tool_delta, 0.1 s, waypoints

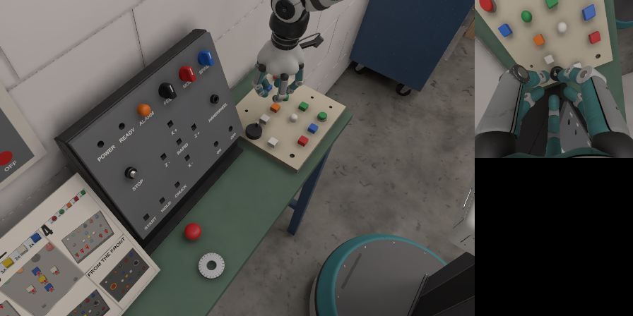R 115 687 674, -4 100 3, -44 1 -90, 33, tips 0 -24 146, 23 -8 147, 15 20 146, -14 20 146, -23 -8 147. Base. Camera 831, 3 83 56, 100 -4 0

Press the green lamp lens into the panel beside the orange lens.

R504415547502496499499t500500500i499500499m500500500r500499500l501501499 B500500500
